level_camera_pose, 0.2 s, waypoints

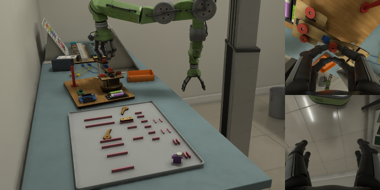R 339 716 1962, 0 100 0, -100 0 -6, 126, tips 18 -74 147, 18 74 147, -18 74 147, -18 -74 147. L -189 343 1419, 7 99 8, -77 0 64, 18, tips 19 17 147, 18 -17 146, -18 -7 143, -18 6 143. Base. Camera 1314, -1 36 93, 100 3 0
R585679740500600500400500494126t500500500i500500500m500500500r500500500 L453586605507599508423500564018t500500500i500500500m500500500r500500500 B500500500

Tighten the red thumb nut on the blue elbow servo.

L454586603510599504465500594004t500491497i499510497m500499500r500501500
